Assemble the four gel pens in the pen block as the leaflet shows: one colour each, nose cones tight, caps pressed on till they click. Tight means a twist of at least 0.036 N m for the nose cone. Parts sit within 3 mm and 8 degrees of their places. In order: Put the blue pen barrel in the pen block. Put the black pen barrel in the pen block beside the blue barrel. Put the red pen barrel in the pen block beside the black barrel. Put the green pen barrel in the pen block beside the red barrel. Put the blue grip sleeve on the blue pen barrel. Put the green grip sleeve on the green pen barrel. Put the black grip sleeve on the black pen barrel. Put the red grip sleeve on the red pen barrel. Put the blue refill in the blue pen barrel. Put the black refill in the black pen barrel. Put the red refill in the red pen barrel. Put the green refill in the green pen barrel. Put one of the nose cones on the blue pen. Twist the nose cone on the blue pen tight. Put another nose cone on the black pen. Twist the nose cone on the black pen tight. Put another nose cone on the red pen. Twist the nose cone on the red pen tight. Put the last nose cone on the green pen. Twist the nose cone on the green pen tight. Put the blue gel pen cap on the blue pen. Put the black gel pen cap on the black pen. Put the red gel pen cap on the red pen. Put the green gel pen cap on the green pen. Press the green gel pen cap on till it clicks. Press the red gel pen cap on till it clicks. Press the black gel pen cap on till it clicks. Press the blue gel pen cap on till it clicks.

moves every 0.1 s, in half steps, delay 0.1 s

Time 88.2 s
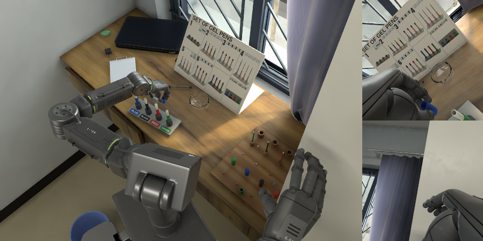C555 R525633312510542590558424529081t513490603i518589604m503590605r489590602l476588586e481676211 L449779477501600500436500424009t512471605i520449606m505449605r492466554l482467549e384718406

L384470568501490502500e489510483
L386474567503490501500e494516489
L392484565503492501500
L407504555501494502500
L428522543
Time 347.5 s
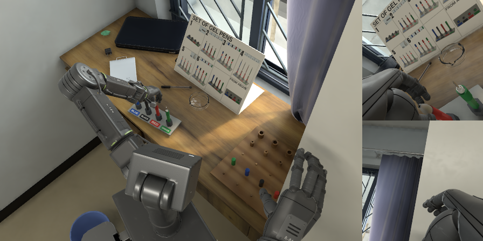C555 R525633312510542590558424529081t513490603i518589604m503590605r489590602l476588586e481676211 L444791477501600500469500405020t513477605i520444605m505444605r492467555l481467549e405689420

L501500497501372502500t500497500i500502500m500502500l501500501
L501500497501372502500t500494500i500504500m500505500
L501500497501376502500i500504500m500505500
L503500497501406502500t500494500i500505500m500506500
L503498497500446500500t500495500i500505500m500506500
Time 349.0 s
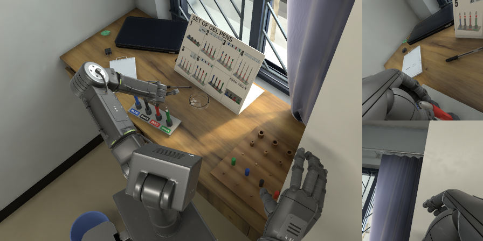C555 R525633312510542590558424529081t513490603i518589604m503590605r489590602l476588586e481676211 L444791477500600500532500405007t513470605i520450605m506451605r492466552l482467548e408693425

L499498496500622500500
L499498496500624500500t499496499m499501500l500500499
L499498496498624501500
L499498496498624501500
L499500498498624501500
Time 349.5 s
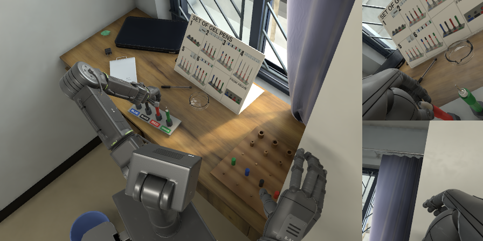C555 R525633312510542590558424529081t513490603i518589604m503590605r489590602l476588586e481676211 L444791477499600500447500416007t513470605i520450605m505451605r492466552l482467547e404689420

L499500498500624500500
L501500497499624498500
L501498497499622498500
L502498499498622501500
L502498499498622501500
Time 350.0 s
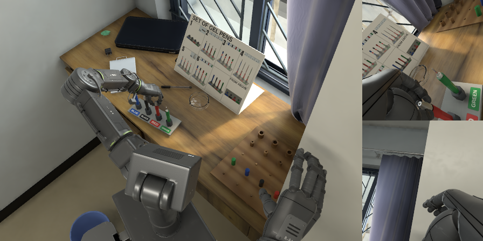C555 R525633312510542590558424529081t513490603i518589604m503590605r489590602l476588586e481676211 L444791477500600501401500489007t513470605i520450605m505451605r492466552l482467547e403699424

L501500497498620501500t499496499i500501500
L501500496498582501500t500498500m500501500
L501498496498528501500t500501500i500499500m500499500
L501498497500464500500
L502498495500416500500t500502500i500498500m500498500e468456469
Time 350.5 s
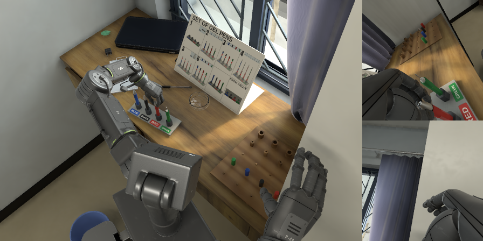C555 R525633313510542590558424529081t513490603i518589604m503590605r489590602l476588586e481676211 L444791477500600500408500538008t513471605i520449606m505451606r492466552l482467547e408708429

L501498496500386500500t500503500i500497500m500497500
L501498496500374500500t500505500i500495500m500495500
L499498496500372500500t500505500m500495500r500500502l500500501
L499498496500372500500i500499500
L501498497502372499500l500501502
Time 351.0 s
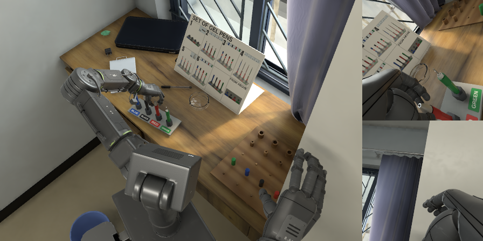C555 R525633312510542590558424529081t513490603i518589604m503590605r489590602l476588586e481676211 L444791477499600499413499451020t512477605i520444606m505445606r492466553l482467547e402694421

L501498497502372499500r500500502
L501498497502372499500l500500501
L499498498501372502500l501500501
L501498497501372502500
L501500497501372502500t500496500i500502500m501502500
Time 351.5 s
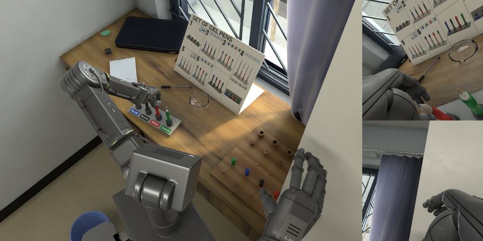C555 R525633312510542590558424529081t513490603i518589604m503590605r489590602l476588586e481676211 L444791477501600500487500401020t512477605i520445606m505444606r492466555l482468549e407688422

L501500497501372502500t500493500i500506500m501506500l500500501
L501500497501376502500t500493500
L501500497499406503500t500493500i500506500m500506500
L503500497498446501500t500493499i500506499m500506499
Lt501496498i500502499m500502499
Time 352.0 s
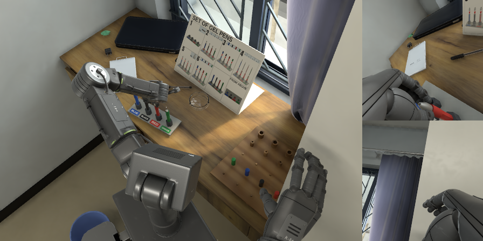C555 R525633313510542590558424529081t513490603i518589604m503590605r489590602l476588586e481676211 L444791476500600500560500420007t512471606i520451606m506450606r492466555l482468550e410698427

Lt501494498i500502499m499502499r500500499l500499499
Lr500500498l500500498
Lr500500497
Li499502499l500500498
hold
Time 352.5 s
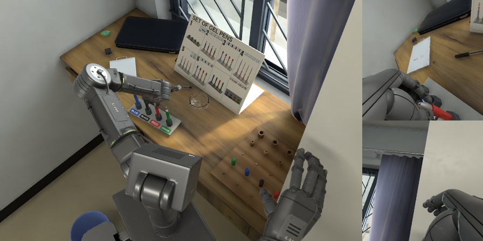C555 R525633312510542590558424529081t513490603i518589604m503590605r489590602l476588586e481676211 L444791476500600499562500421006t512470605i520451606m505450606r492466553l482467548e410698428

L500498500
hold
L500498500
hold
hold
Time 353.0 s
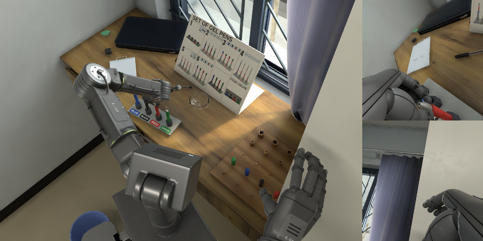C555 R525633312510542590558424529081t513490603i518589604m503590605r489590602l476588586e481676211 L444791477500600499561500421007t512470605i520450605m505450606r492466552l482467547e410698428

L501498497503522501500
L499498498503546501500
L499498498500578500500
L499498498500602500500
L499498496500616500500
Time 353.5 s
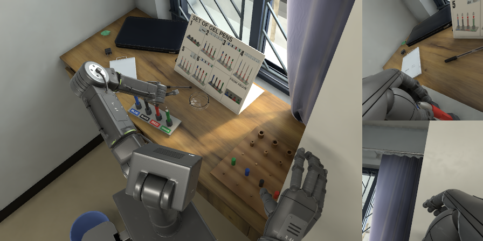C555 R525633312510542590558424529081t513490603i518589604m503590605r489590602l476588586e481676211 L444791477500600500537500407007t512470605i520450605m505450606r492466552l482467547e409695426

L499498496500622500500
L499498496498624501500
L499498498498626501500
L499498498498626501500
L497500497500624500500
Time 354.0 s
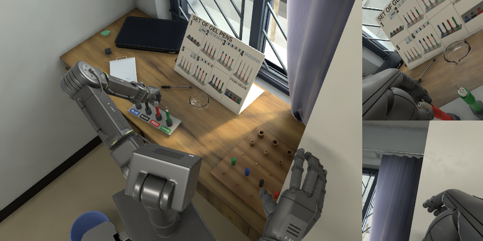C555 R525633312510542590558424529081t513490603i518589604m503590605r489590602l476588586e481676211 L444791477499600500451500413007t512470605i520450605m505450606r492466552l482467547e405689421

L499500498500624500500
L499498498500624500500
L499498498498624501500e508560529
L499498498498624501500
L502498499498624501500
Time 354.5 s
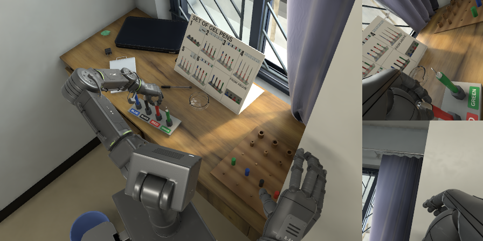C555 R525633312510542590558424529081t513490603i518589604m503590605r489590602l476588586e481676211 L444791477499600501401500484007t512470605i520450605m505451606r492466552l482467547e403697422

L502498499498614501500t500496499r500499499
L501498497498570501500t500499500i500501500m500501500r500500499
L501498497498514501500t500501500i500499500m500499500r500501500
L502498495500452500500t500501500i500499500m500498500r500501501
L502498495500410500500t500502500i500498500m500497500
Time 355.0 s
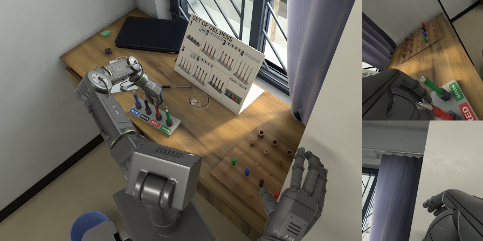C555 R526633313510542590558424529081t513490603i518589604m503590605r489590602l476588586e481676211 L444791477499600500407499537009t513471605i520449606m505450606r492467552l482467547e408708429

L501498496500384500500t500502500i500497500m500497500
L499498496499374498500t500506500i500494500m500495500
L499498496500370500500i500496500r500500501l500500501
L499498496502370499500t500504499i500498500
L501498497502370499500t500501499r500500502l500500501
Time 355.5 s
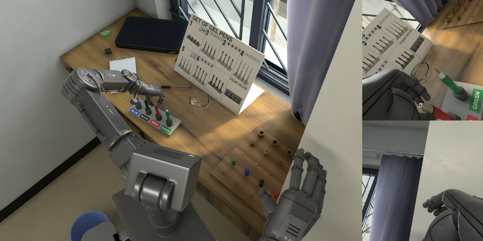C555 R525633312510542590558424529081t513490603i518589604m503590605r489590602l476588586e481676211 L444791477499600500415499448020t512477605i520444605m505444606r492467553l482467548e402694421

L501498497502372499500l500500501
L501498497500372500500l501500501e534468511
L501498497500372500500r500499501l501500502
L501500497501372502500
L501500497501372502500t500498500i500503500m501504500
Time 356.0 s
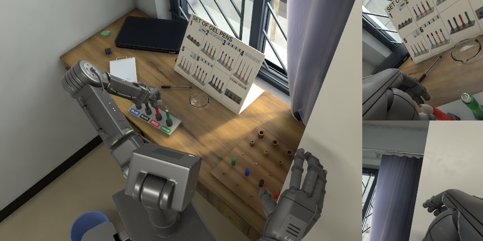C555 R525633312510542590558424529081t513490603i518589604m503590605r489590602l476588586e481676211 L444791477501600500491500400020t512477604i520444605m505444606r492466555l482467550e408688422

L501500497501372502500t500495500i500506500m501506500
L502500495501380502500m500506499
L502500495500414500500t500496500i500506500m500506499
L503500497498454501500t500496500i500506500m500506500
Lt500496500i500506500
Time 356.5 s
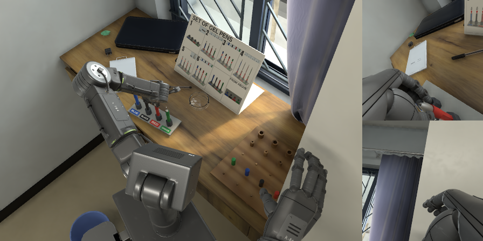C555 R525633313510542590558424529081t513490603i518589604m503590605r489590602l476588586e481676211 L444791476500600500560500420008t512472605i520452606m506452606r492466556l482467550e410697428

Lt500498499i499502499m500501499
Lt501495498i499502498m500501498r500500499l500500499
Li499501499r500500498l500500498
L502498499502504499500r500500497
L499498498502522499500t500496499l500500498
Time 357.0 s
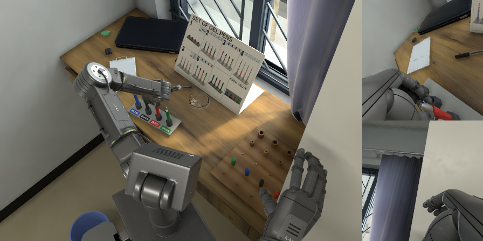C555 R525633312510542590558424529081t513490603i518589604m503590605r489590602l476588586e481676211 L444791477500600499561500421007t513472604i520452606m506452605r492466554l482467549e410698428

L499498498500546500500
L499498498500578500500
L499498498500602500500
L499498498500616500500
L499498496500622500500
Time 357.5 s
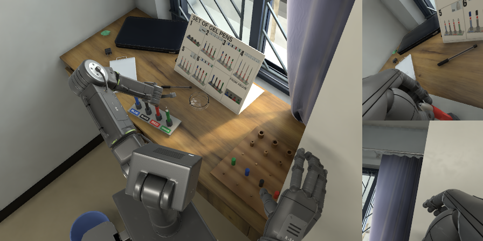C555 R525633312510542590558424529081t513490603i518589604m503590605r489590602l476588586e481676211 L444791477500600500512500401007t513472604i520452606m506452605r492466552l482467548e409690424

L499498496500624500500
L499498496500624500500
L499498496500624500500
L499500496498624501500
L499500498498624501500
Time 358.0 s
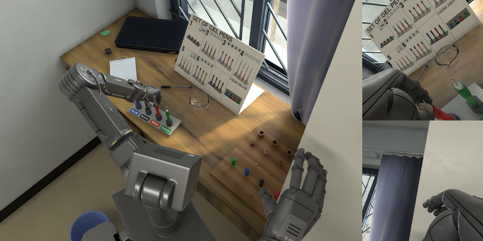C555 R525633312510542590558424529081t513490603i518589604m503590605r489590602l476588586e481676211 L444791477500600500430500429007t513472604i520452606m506452605r492466552l482467548e402691420

L497498499500624500500
L499498498500624500500
L499498498500624500500e520568537
L502498499498624501500
L502498499498614501500t500497499r500500499
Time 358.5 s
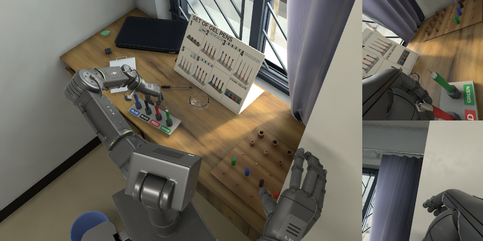C555 R525633312510542590558424529081t513490603i518589604m503590605r489590602l476588586e481676211 L444791477500600501400500502007t513472604i520452606m506452605r492466552l482467548e403700424

L501498497498570501500t500499500i500501500m500501500r500500499
L501498497498516501500t500501500i500499500m500499500r500500501
L503498497500454500500t500501500i500498500m500498500r500500501
L502498495500410500500t500502500i500498500m500498500
L499498496500382500500t500503500i500497500m500497500
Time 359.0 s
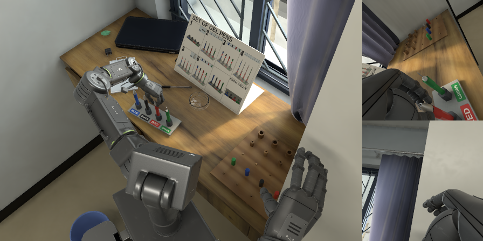C555 R525633313510542590558424529081t513490603i518589604m503590605r489590602l476588586e481676211 L444791477499600500402499520011t512474604i520450606m506450605r492466553l482467547e405705427

L498498494500372500500t500505500i500493500m500494500l500500501
L499498496500370500500t500502500i500494500r500500502
L501498497502370499500t500501500i500497499l500500501
L501498497502370499500l500500502
L501498497502370499500
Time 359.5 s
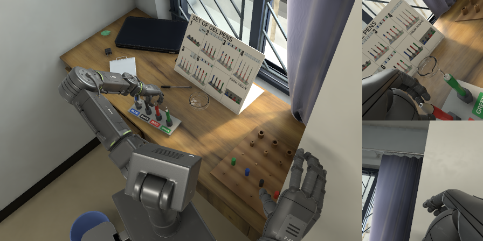C555 R525633312510542590558424529081t513490603i518589604m503590605r489590602l476588586e481676211 L444791477500600500419500441020t512477604i520444605m506445605r492466554l482467549e402694421

L501498496500372500500r499500501e541462513
L501498496500372500500
L501500497501372502500
L501500497501372502500t500497500i500501500m499503500
L501500497501372502500t500495500i500504500m499505500
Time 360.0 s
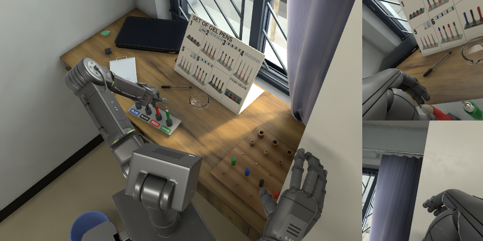C555 R525633312510542590558424529081t513490603i518589604m503590605r489590602l476588586e481676211 L444791477500600500509500400019t512476604i520445605m506445605r491466555l482467550e410688424

L501500496501380502500m500505500
L501500496500414500500t500496500i500504500m500505500
L503500497498454501500t500496500i500504500m500505500
Lt500496500i500504500m500505500
Lt500501500i500504500m500501500
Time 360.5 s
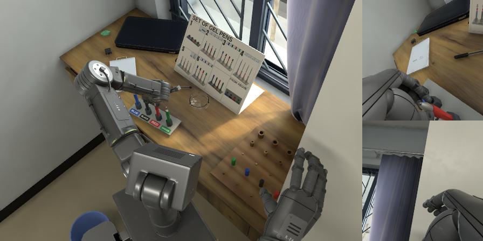C555 R525633313510542590558424529081t513490603i518589604m503590605r489590602l476588586e481676211 L444791477500600500561500421008t513471605i520450605m505452606r491466555l482467550e411696428

L501498497t500498499i499500500m500501499
Lt501494498i499500499m500502498r500500499l500500499
L499498498502504499500m500502499r500500498l500500498
L502498499502522499500i500501500
L502498499500546500500t500496499i500502500r500500498l501500498
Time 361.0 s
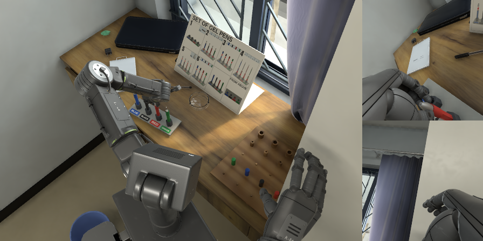C555 R525633312510542590558424529081t513490603i518589604m503590605r489590602l476588586e481676211 L444791477500600500559500419007t513471604i520450605m505452605r491466554l482467549e411696428

L500498500500576500500r500499498
L499498498500600500500m500503499
L499498496500616500500
L499498496500622500500
L499498496500624500500
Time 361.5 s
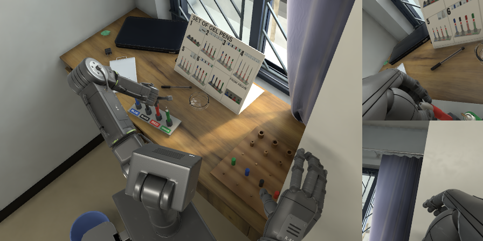C555 R525633312510542590558424529081t513490603i518589604m503590605r489590602l476588586e481676211 L444791477500600500503500400007t513471604i520450605m505452605r491465552l482467547e410689424

L499498496500624500500
L499498496498624501500
L499500496498624501500
L501500496498624501500
L501498497500624500500
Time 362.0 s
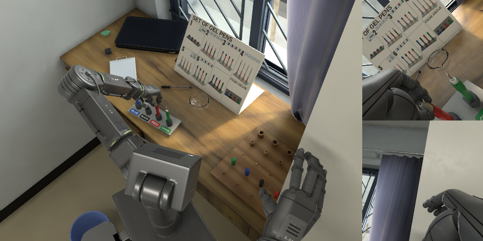C555 R525633312510542590558424529081t513490603i518589604m503590605r489590602l476588586e481676211 L444791477499600500418500443007t513471604i520450605m505452605r491465552l482467547e401694420

L501498497500624500500
L502498499498624501500
L502498499498624501500
L501498497498614501500t499497499m500501499
L501498496497570499500t500499500i500501500m500499500
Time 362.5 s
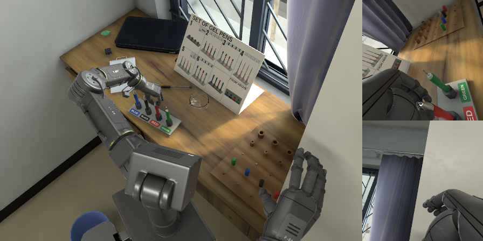C555 R525633313510542590558424529081t513490603i518589604m503590605r489590602l476588586e481676211 L444791477500600501404499528006t513471604i520449606m505454605r491465552l482467547e406706427

L501498496498516501500t500501500i500500499
L501498496498456501500t500502500i500499500m500497501e480478482
L501498496500414500500t500502500i500498500m500497501
L501498496500388500500t500503500i500497500m500496500
L501498496500378500500t500505500i500496500m500493500r500500501l500500501
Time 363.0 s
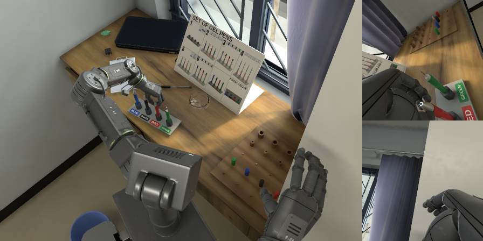C555 R525633312510542590558424529081t513490603i518589604m503590605r489590602l476588586e481676211 L444791477499600500400499504012t513473605i520447606m505450605r491465552l482467547e403703425

L501498496500376500500t500504500r500500502
L499498496502374499500t500502500
L501498497502376499500r500500502l500500501
L501498497502376499500l500500501
L501498497500376500500l500500501
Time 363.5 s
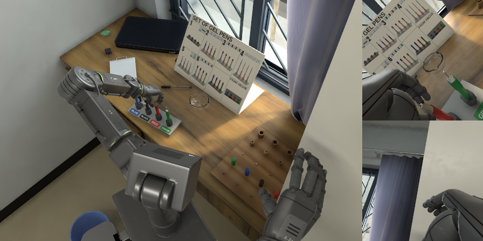C555 R525633312510542590558424529081t513490603i518589604m503590605r489590602l476588586e481676211 L444791477500600500429500430020t513477605i520444606m505444605r491466554l482467549e402693420

L501498497500376500500t500497500i499504500m500503500r500501501l500500501e552466521
L501500497501378502500t500495500i499506500m500505500
L501500496501384502500t500495500i500506500m500505500
L499500496501418502500t500495500i500506500m500505500
L499500496501456502500t500495500i500506500m500505500
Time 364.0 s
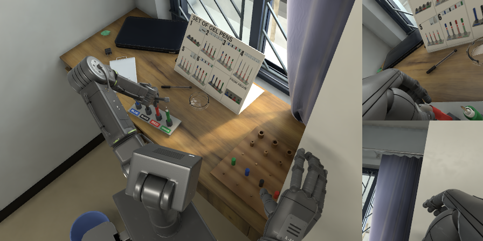C555 R525633312510542590558424529081t513490603i518589604m503590605r489590602l476588586e481676211 L444791477500600500508500400010t513472605i520450606m505449605r492467555l482467550e411687424

Lt500497500i500507500m500506500
Lt500497499i500503499m500502499
Lt500495498i499502498r500499498l501500499
L501500497r500500498l501500498
Lr500500498
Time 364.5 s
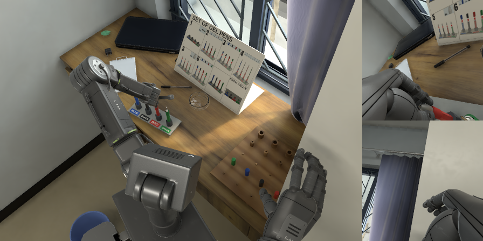C555 R525633312510542590558424529081t513490603i518589604m503590605r489590602l476588586e481676211 L444791477500600500520500402007t512472605i520454606m505451606r492466554l482467549e412688425

Lt501495499r500500498l500500498
hold
Lt501493498i499504499m500504498
Lt502489496i499506498m499506497r500499498l500499499
L502498499500504500500t502487495i499507497m499507497r500500498l501499498
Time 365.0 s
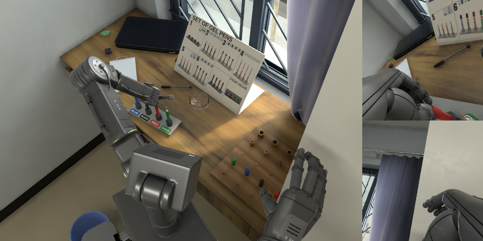C555 R525633312510542590558424529081t513490603i518589604m503590605r489590602l476588586e481676211 L444791476500600500520500402006t513470604i520453606m505451605r492466552l482467547e412688425

L502498499500520500500r500500498
L500498500500538500500i498506498r500500498l500500498
L500498500500562500500r500500498l500500498
L499498498500578500500t500489496r500499498
L499498498500588500500
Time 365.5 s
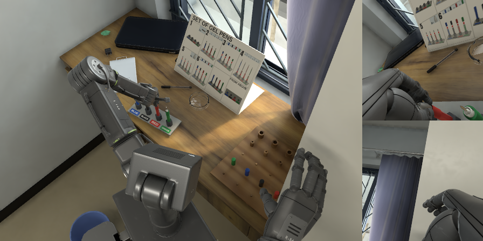C555 R525633312510542590558424529081t513490603i518589604m503590605r489590602l476588586e481676211 L444791477500600500496500400004t514469604i520453605m504452605r492466549l482466544e411687424

L499498496500592500500
L499498496500594500500
L499498496500594500500t498489496i499507497r500499499l500499499
L499498498498594501500
L499498498498592501500t496489496m501504498
